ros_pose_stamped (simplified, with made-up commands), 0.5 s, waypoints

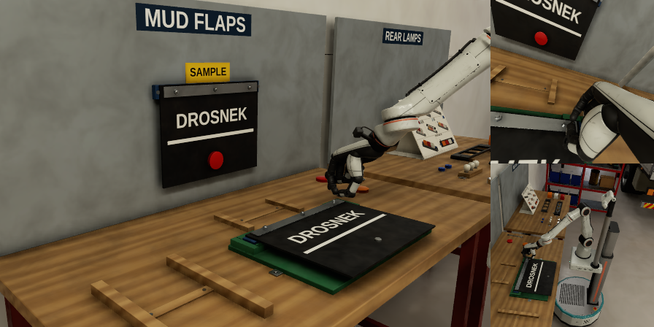R 588 221 62, 12 19 -97, 93 -36 4, 0, tips 24 51 155, 26 79 158, 9 63 92, -14 60 82, -30 59 74. Base. Camera -100 1319 460, 68 -70 -23, -71 -70 1
pose: {position: {x: 0.5881, y: 0.2213, z: 0.0615}, orientation: {x: -0.818, y: -0.564, z: -0.103, w: 0.046}}
gripper: {position: 0.0000}
thumb: {thumb_x: 0.0244, thumb_y: 0.0506, thumb_z: 0.1549}
index: {index_x: 0.0258, index_y: 0.0787, index_z: 0.1577}
middle: {middle_x: 0.0095, middle_y: 0.0634, middle_z: 0.0921}
ring: {ring_x: -0.0141, ring_y: 0.0600, ring_z: 0.0818}
little: {little_x: -0.0304, little_y: 0.0585, little_z: 0.0742}
base: {forward: 0.0000, left: 0.0000, turn_left: 0.000}

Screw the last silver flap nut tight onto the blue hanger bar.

pose: {position: {x: 0.5869, y: 0.2230, z: 0.0596}, orientation: {x: -0.815, y: -0.569, z: -0.098, w: 0.049}}
thumb: {thumb_x: 0.0254, thumb_y: 0.0536, thumb_z: 0.1539}
index: {index_x: 0.0268, index_y: 0.0757, index_z: 0.1557}
middle: {middle_x: 0.0095, middle_y: 0.0624, middle_z: 0.0951}
ring: {ring_x: -0.0140, ring_y: 0.0589, ring_z: 0.0850}
little: {little_x: -0.0295, little_y: 0.0573, little_z: 0.0774}
